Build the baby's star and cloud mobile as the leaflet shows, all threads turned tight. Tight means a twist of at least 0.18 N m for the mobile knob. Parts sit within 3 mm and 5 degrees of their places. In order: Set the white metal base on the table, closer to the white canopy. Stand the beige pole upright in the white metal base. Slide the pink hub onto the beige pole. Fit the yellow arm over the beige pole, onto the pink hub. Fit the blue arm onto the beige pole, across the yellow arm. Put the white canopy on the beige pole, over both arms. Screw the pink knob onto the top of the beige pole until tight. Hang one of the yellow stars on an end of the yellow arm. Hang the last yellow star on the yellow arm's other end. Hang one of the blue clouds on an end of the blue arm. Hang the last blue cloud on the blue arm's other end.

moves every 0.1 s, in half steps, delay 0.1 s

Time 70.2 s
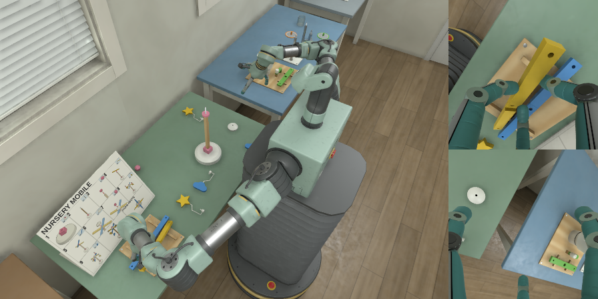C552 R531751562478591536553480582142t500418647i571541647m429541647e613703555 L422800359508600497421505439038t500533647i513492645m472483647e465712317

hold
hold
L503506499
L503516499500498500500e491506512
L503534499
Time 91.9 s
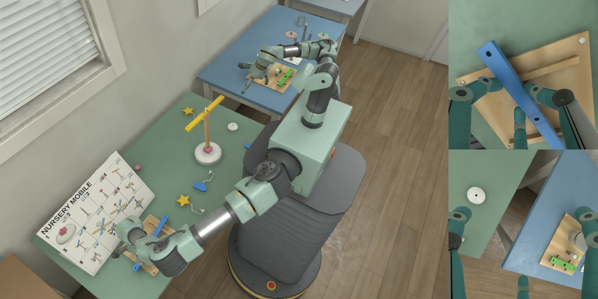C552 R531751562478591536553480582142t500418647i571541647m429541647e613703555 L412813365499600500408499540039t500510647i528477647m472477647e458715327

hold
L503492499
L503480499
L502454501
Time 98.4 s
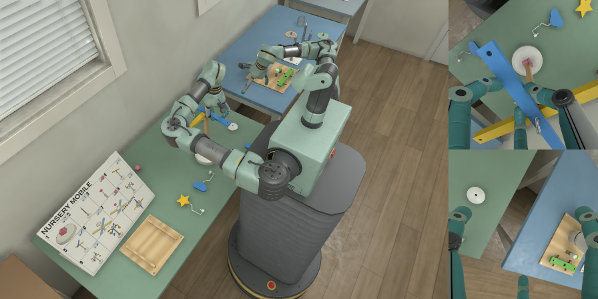C552 R531751562478591536553480582142t500418647i571541647m429541647e613704555 L485739487499600500441499419039t500510648i528477646m472477647e456695426

hold
L501500496
hold
hold
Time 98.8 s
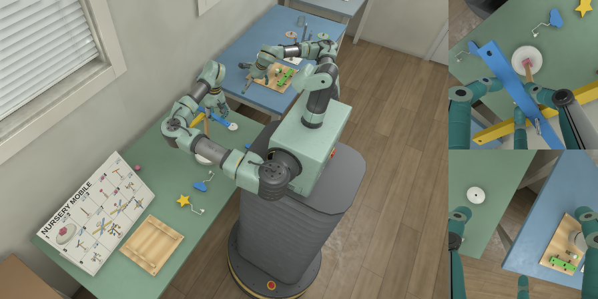C552 R531751562478591536553480582142t500418647i571541647m429541647e613704555 L485739487499600500441499419039t500510648i528477647m472477647e455695426

hold
L501494496
L501492496
L501490496
L501490498498500499500
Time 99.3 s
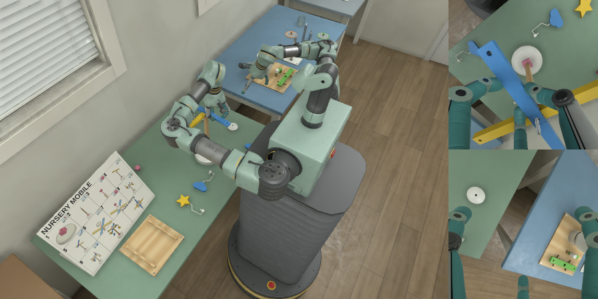C552 R531751562478591536553480582142t500418647i571541647m429541647e613704555 L485739487499600500441499419039t500510648i528477647m472477647e456694426

L501492498496498499500
hold
L501498498497500497500
hold
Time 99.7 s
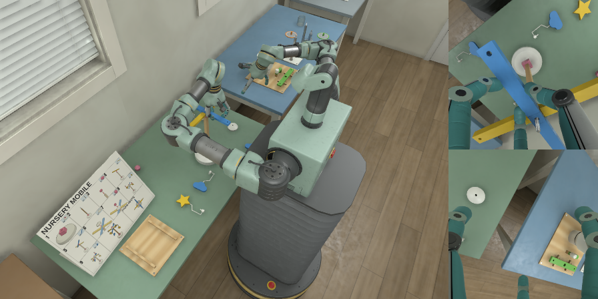C552 R531751562478591536553480582142t500418647i571541647m429541647e613704555 L485738487499600498442498419039t500510648i528477646m472477647e456694426

L501498498499500497500
L501500498
L501502498498500499500
L501504498
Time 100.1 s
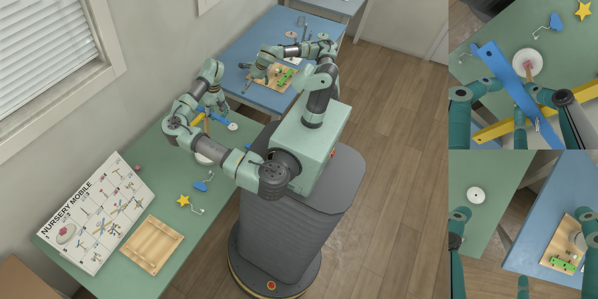C552 R531751562478591536553480582142t500418647i571541647m429541647e613704555 L485738488501600497442498419039t500510648i528477646m472477647e456694427

L501504498
hold
L501500496
L501500496
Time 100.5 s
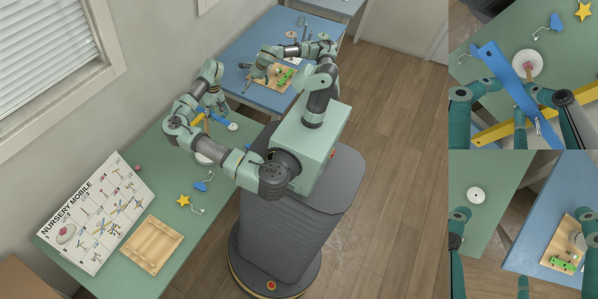C552 R531751562478591536553480582142t500418647i571541647m429541647e613704555 L485739488501600496441497419039t500510648i528477646m472477647e456694427

hold
hold
hold
Rt500508500i493496500m507496500 Lt500493497i500504500m501504500
Rt500512500i490494500m510494500 Lt500501500i499500500m501500500
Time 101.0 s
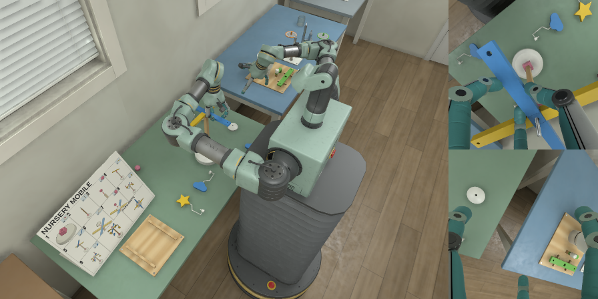C552 R531751562478591536553480582142t500418647i571541647m429541647e613704555 L485740488501600496441497419039t500510648i528477647m472477647e456694427

Rt500511500i490494500m510494500 Lt500501500i501499500m499499500
Rt500508499i491495499m509495499 Lt500503500i503499500m497499500
Rt500506500i491495500m509495500 Lt500503499i504498500m495498500
Rt500505500i491495500m509495500 Lt500511499i508498500m492498500
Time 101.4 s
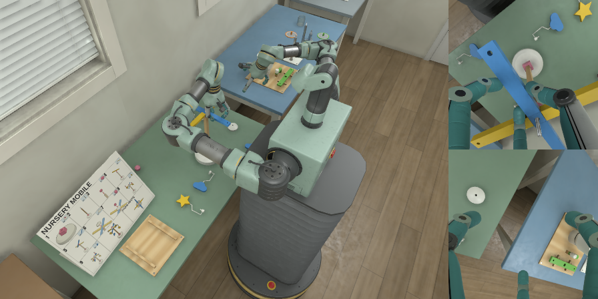C552 R531751562478591536553480582117t500432647i557533647m443533647e613704555 L485740488501600496441497419044t500513648i529476647m470476647e456694427

Rt500506500i490494500m510494500 Lt500525499i514496500m487497500
Rt500507500i490494500m510494500 Lt500523499i511499500m490499499
Rt500508500i491495500m509495500 Li506502500m495502499
Rt500508500i496498500m504498500 Li499504500
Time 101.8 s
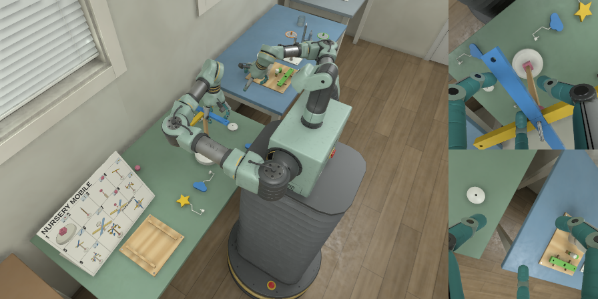C552 R531751562478591536553480582094t500440647i546526647m454526647e613704555 L485740488501600496441497419073t500536647i541473647m459474647e456694427

Rt500508500i497498500m503498500 Lt500501500i496504500m502503500
Rt500508500 Li495504500m504503500
Rt500503500i490494499m510494499 Li494504500m505503500
Rt500502500i499499500m501499500 Li495503500m505503500
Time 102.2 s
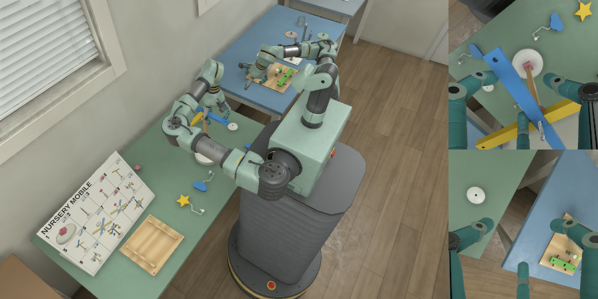C552 R531751562478591536553480582082t500450647i542524647m458524647e613704555 L485740488501600496441497419069t500539647i538478647m461477647e456694427

Rt500508499i491495499m509495499 Lm505503500
Rt500502500i504502500m496502500
R501498498
R499500502496500499500
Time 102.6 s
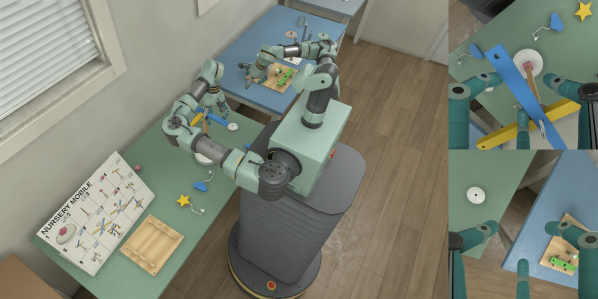C552 R531751562478591536553480582072t500454646i537521646m463521646e613704555 L485740488501600496441497419062t500539647i534480647m466480647e456694427

R494516504494500498500
R483542500i501501500m499501500
R470570489496498500500
R456592475495498502500
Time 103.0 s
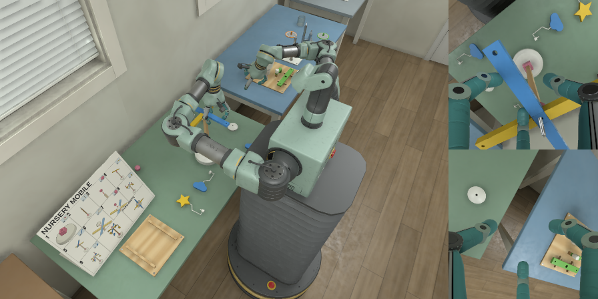C552 R529756563479592533553482583079t500453647i541523646m459523646e610707555 L486740488501600496441497419062t500539647i534480647m467481647e456694427

R450600462493498502500 L503492497
R447604454489500500500 L507480498
R448600451483500494500 L507462498
R449598453477500487500 L503442497
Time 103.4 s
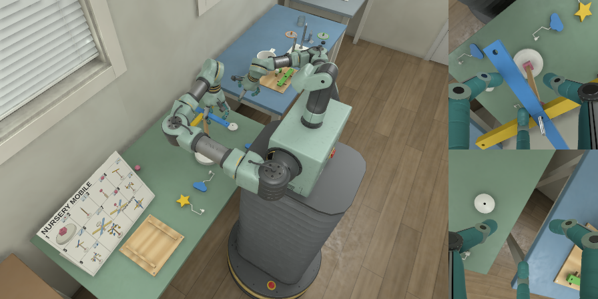C552 R520776556479594527552488584079t500452647i541524646m459524646e601717555 L486737488501600496441497419062t500539647i534480647m467481647e457693428

R453594455471500481500 L490432486503500503500
R456592458468500477500 L470430472509504505500
R463594463470500476500 L447446453515508510500
R467598468474500478500 L431468438523512517500
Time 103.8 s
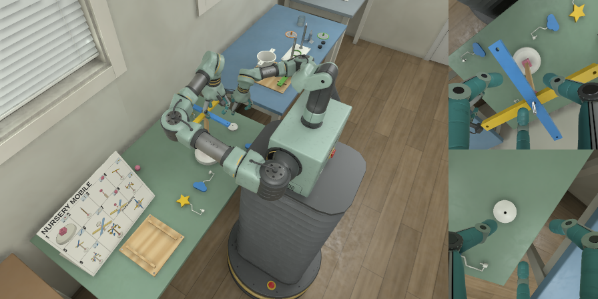C552 R513791549490599511551495586079t500452647i541524646m459524646e586726552 L483727486499600499440498420062t500539647i534480647m467481647e454685422

R476592474481500482500 L421494426530514524500
R485576482489500489500 L418510422533516527500e445536379
R493548489495500496500 L417522418530516528500
R498522495 L417530414524518528500
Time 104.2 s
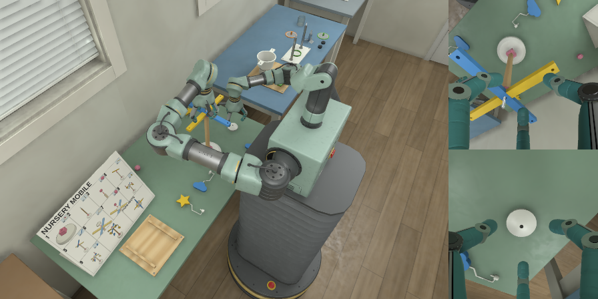C552 R509807545500600500551500586079t500452647i541524646m459524646e578733548 L469726474486598517434503425062t500539647i534480647m467481647e445688402

L417538409517518530500
L415540406509518527500
R500496500500500500500 L416540405500518523500
L417540403490518520500
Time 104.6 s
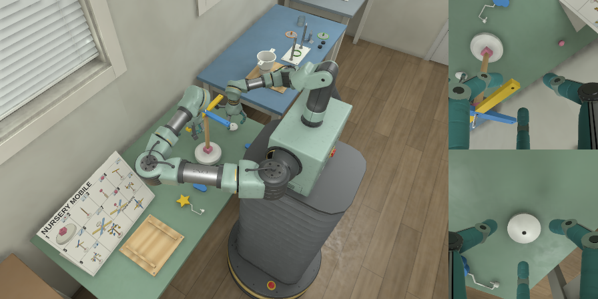C552 R509809544500600500551500586079t500452647i541524646m459524646e578733547 L454733459472592529426498433062t500539647i534480647m467481647e441695378

L421540402485518518500
L424542399481518516500
R503496499 L430542395480520514500
L434540390480522514500
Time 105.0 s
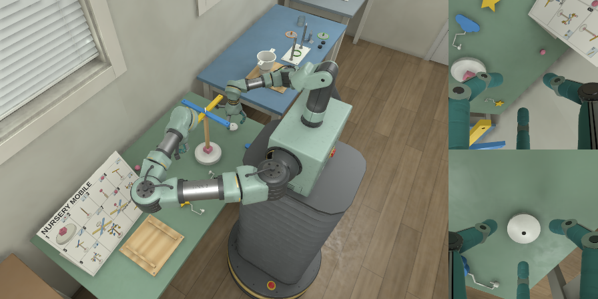C552 R509809545500600500551500586079t500452647i541524646m459524646e577733547 L440740442466591524419485443062t500539647i534480647m467481647e442696358

L442538387476524512500
L449534385474524512500
L457530381471526508500
L464524378468528505500
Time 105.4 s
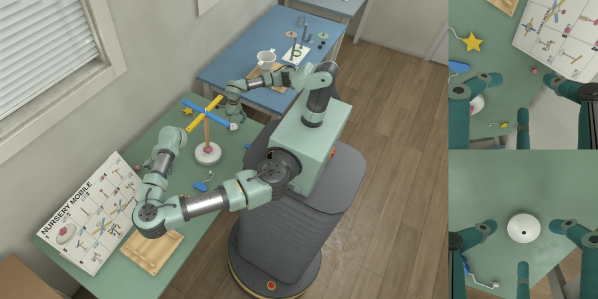C552 R509809544500600500551500586079t500452647i541524646m459524646e578733548 L429747422462591516414472458062t500539647i534480647m467481647e448697340

L471518376468528505500
L475514378473526509500
L477510391479522509500
L479506413488516508500
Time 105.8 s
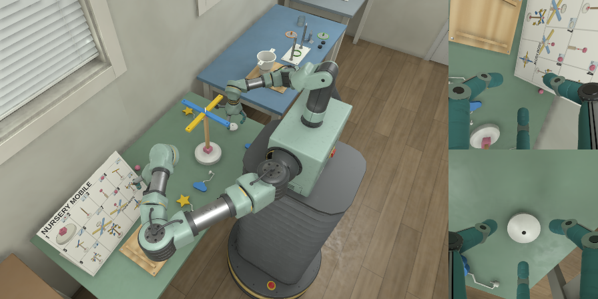C552 R509809544500600500551500586079t500452647i541524646m459524646e577733548 L424751401460592507410463478062t500539647i534480647m467481647e456695325

L486504446494508504500
L493502474
hold
hold
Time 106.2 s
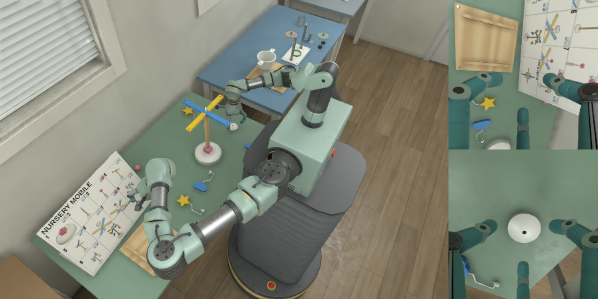C552 R509808544500600500551500586079t500452647i541524646m459524646e577733547 L421752391459591505410460485062t500539647i534480647m467481647e460695319

hold
hold
hold
hold
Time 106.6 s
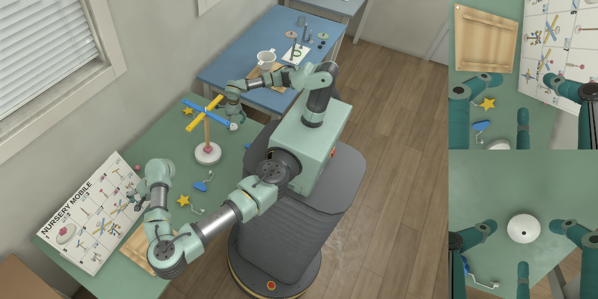C552 R509808544500600500551500586079t500452647i541524646m459524646e577733548 L421752391458591505410460485062t500539647i534480647m467481647e460695319

L503496503
hold
hold
hold
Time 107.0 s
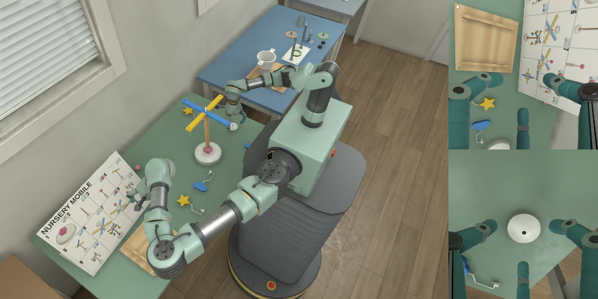C552 R509809544500600500551500586079t500452647i541524646m459524646e577733548 L421752392458591505410460485062t500539647i534480647m467481647e460695320

hold
hold
hold
hold
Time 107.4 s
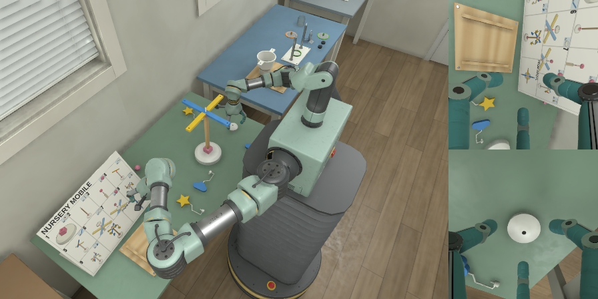C552 R509809544500600500551500586079t500452647i541524646m459524646e577733547 L421752392458591505410460485062t500539647i534480647m467481647e460695320

hold
hold
hold
hold
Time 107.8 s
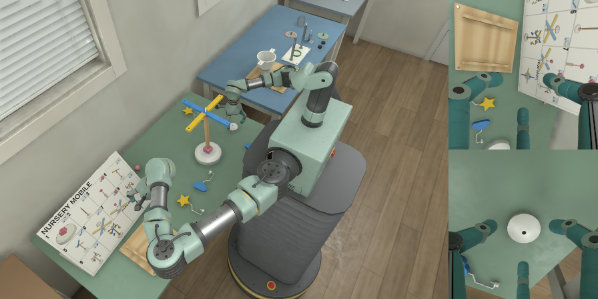C552 R509809544500600500551500586079t500452647i541524646m459524646e577733548 L421752392458591505410460485062t500539647i534480647m467481647e460695320

R502504501t500504500i496498500m504498500
R502510501t500503500
R502520501t500508499i490494499m510494499
R502526501t500503500i497498500m503498500
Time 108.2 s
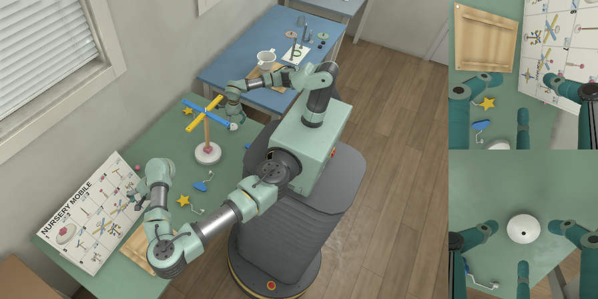C552 R509810545500600500551500586072t500455647i538522646m462522646e577734547 L421752392458591505410460484062t500539647i534480647m467481647e460695320

R502532501t500501500i501500500m499500500
R502534501t500498500e494526487
R503528499
R502520501
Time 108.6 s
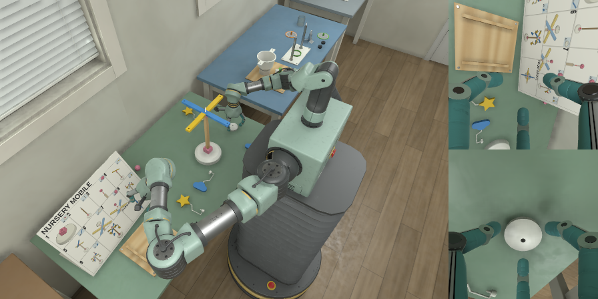C552 R509816545500600500551500586069t500457646i537521646m463521646e577738545 L421752392458591505410460484062t500539647i534480647m467481647e460696320

hold
hold
hold
hold
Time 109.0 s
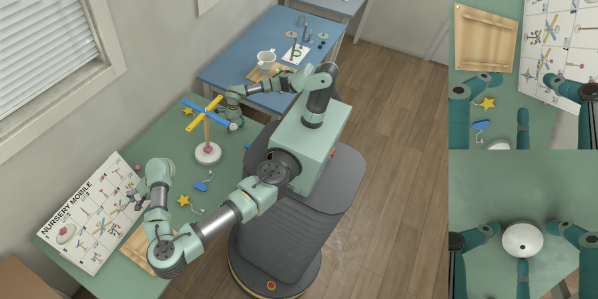C552 R509818545500600500551500586070t500457646i537521646m463521646e577739545 L421752392458591505410460484062t500539647i534480647m467481647e460696320

hold
hold
hold
Rt500505500i496498500m504498500
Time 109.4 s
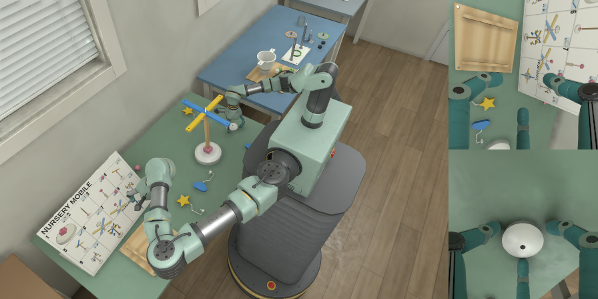C552 R509818545500600500551500586070t500457646i537521646m463521646e577739545 L421752392458591505410460484062t500539647i534480647m467481647e460696320

Rt500512500i490494500m510494500
Rt500512500i490494500m510494500
Rt500502500i496498500m504498500
Rt500506498i491495497m509495497
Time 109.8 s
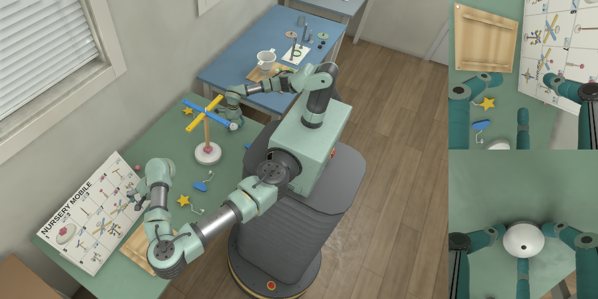C552 R509818545500600500551500586054t500466647i531517647m469517647e577739545 L421752392458591505410460484062t500539647i534480647m467481647e460696320

Rt500512496i484491494m516491494
Rt500514495i482490493m518490493
hold
Rt500513496i484491494
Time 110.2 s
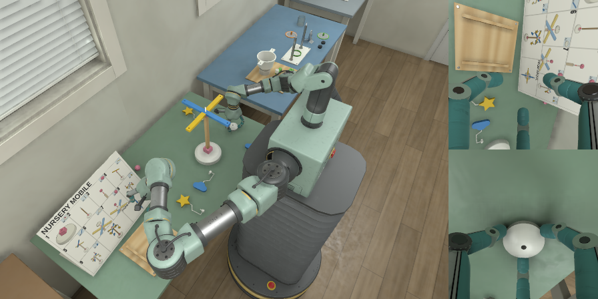C552 R509818545500600500551500586051t500467646i529517646m471517646e577739545 L421752392458591505410460484062t500539647i534480647m467481647e460696320

Ri484490494
hold
hold
hold
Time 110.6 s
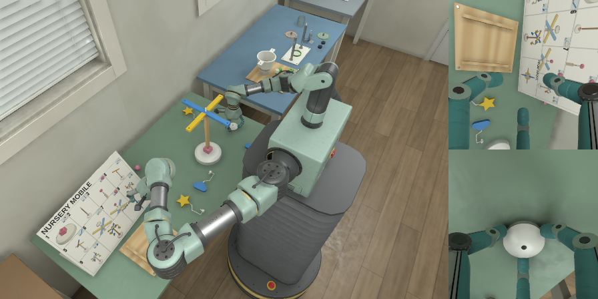C552 R509818545500600500551500586051t500467646i529517646m471517646e577739545 L421752392458591505410460485062t500539647i534480647m467481647e460696320

hold
R503492499
R503482499
R502458501
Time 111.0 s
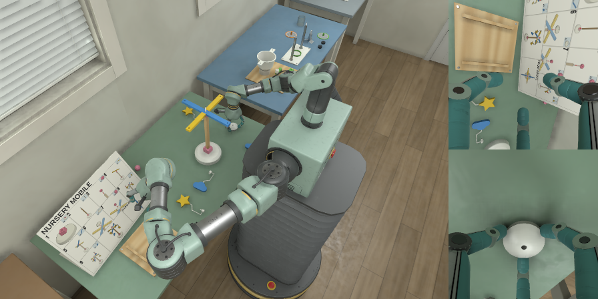C552 R509817545500600500551500586051t500467646i529517646m471517646e577738545 L421752392458591505410460484062t500539647i534480647m467481647e460696320

R500434500
R495404502
R490386503501502503500
R483374506504506506500 L503496499
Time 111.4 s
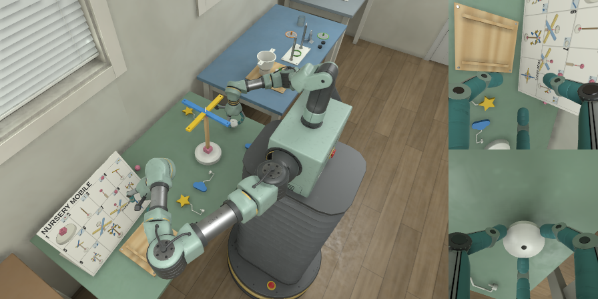C552 R508805545500600500551500586051t500467646i529517646m471517646e577731549 L421752392458591505410460484062t500539647i534480647m467481647e460696320

R474372507507508509500
R465372508513510516500m516490494
R459374506518514522500e491458514
R456378505519516529500
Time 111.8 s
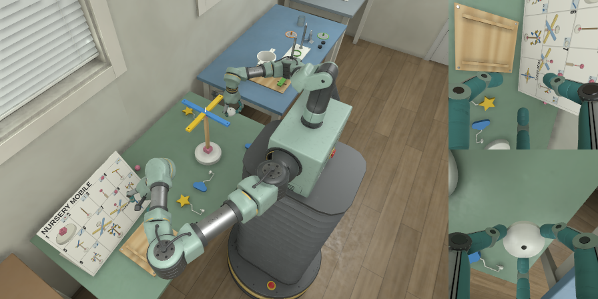C552 R503784547493600506555499583051t500467646i529517646m471517646e577721553 L421752392458591505410460484062t500539647i534480647m467481647e460696320

R452380501520518531500
R448382498520518533500e486456510
R444384490517520534500e474448507
R441386482510522531500e462440505
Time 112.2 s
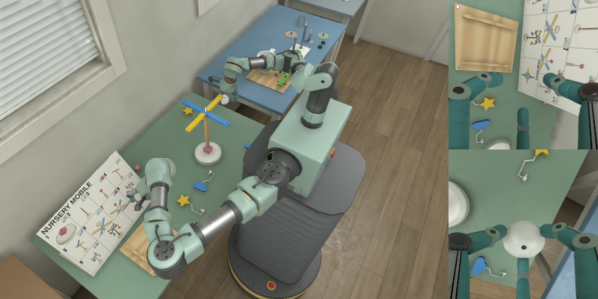C552 R493763547476595519564500577051t500467646i529517646m471517646e575713554 L421752392458591505410460484062t500539647i534480647m467481647e460696320

R440390473501522526500e449438500
R440392461493524519500e439432497
R441398446486526514500e430438489 Le496494505
R447404431482528513500e424448480
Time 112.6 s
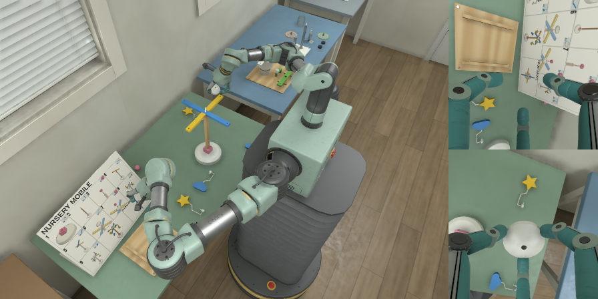C552 R482744542465591524573510567051t500467646i529517646m471517646e565702554 L421752392458591505410460484062t500539647i534480647m467481647e460696320

R454414417481530512500e427446477 Le495494507
R466428402478530509500e426448475
R477444395475528499500e423458467
R486456399474526490500
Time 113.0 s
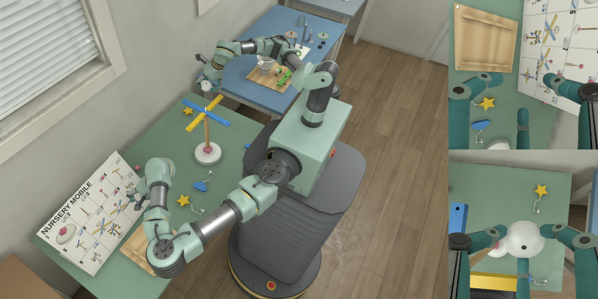C552 R474730527464591519583522551051t500467646i529517646m471517646e553693550 L421752392459591505410460485062t500539647i534480647m467481647e460695320

R493468405474522479500
R500482415474520471500
R504488420477518466500
R508496426481518465500
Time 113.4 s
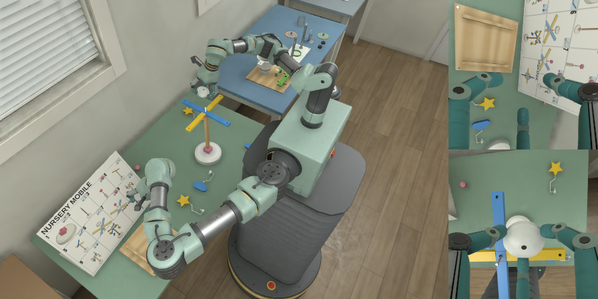C552 R473725509481598507593516534051t500467646i529517646m471517646e540688543 L421752392458591505410460484062t500539647i534480647m467481647e460695320

R509502429485518467500
R512506440488514474500
R510508457492510482500i484489494m516489494
R509506476
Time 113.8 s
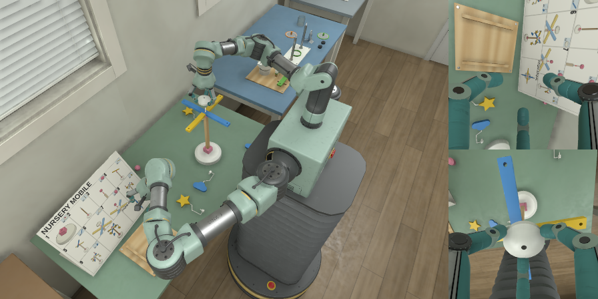C552 R475726499497600501597502526051t500467646i529517646m471517646e532686536 L421752391459591505410460484062t500539647i534480647m467481647e460695320

hold
hold
R502498501500500500500
hold
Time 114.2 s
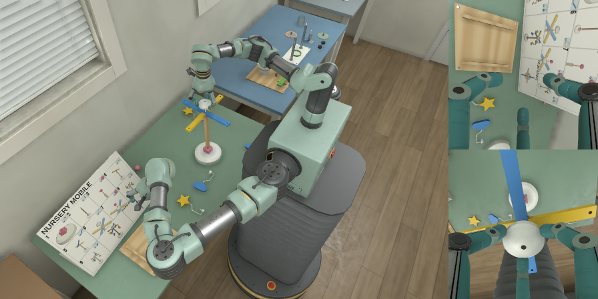C552 R475727496500600500597500524051t500467646i529516646m471516646e531687536 L421752392458591505410460484062t500539647i534480647m467481647e460695320

hold
R504498501
R504500501
R504506501
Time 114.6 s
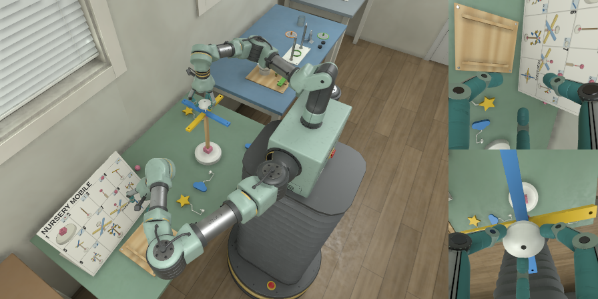C552 R475727496500600500597500524051t500467646i529516646m471516646e531687535 L421752392459591505410460484062t500539647i534480647m467481647e460695320

R504510501
R504512501
R504514501
R504518501
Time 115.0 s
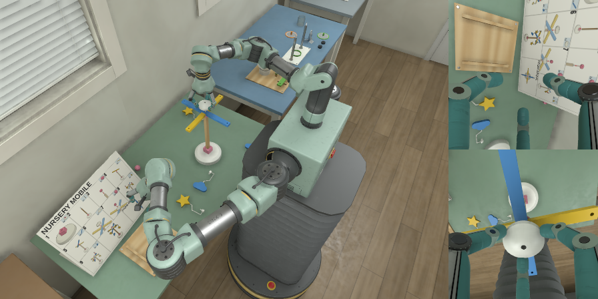C552 R475729497500600500597500524051t500467646i529516646m471516646e531688536 L421752392459591505410460484062t500539647i534480647m467481647e460695320

R504522501
R504526501
R502528501e496530499
R503526499
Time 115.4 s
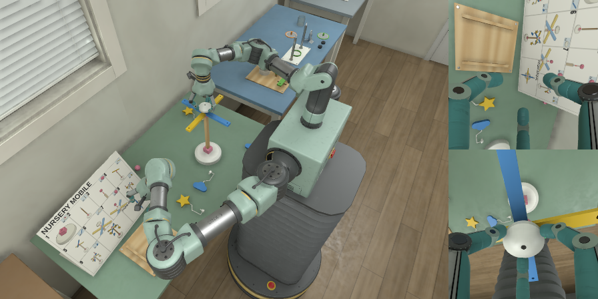C552 R475734497500600500597500524051t500467646i529516646m471516646e531692536 L421752392459591505410460484062t500539647i534480647m467481647e460695320

R503520499
hold
hold
Ri485489494m515490494
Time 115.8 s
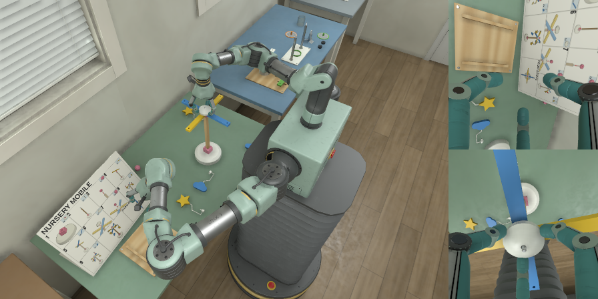C552 R475737497500600500597500524051t500467646i529516646m471516646e531695536 L421752392458591505410460484062t500539647i534480647m467481647e460695320

hold
hold
R504498501
hold
R506498502
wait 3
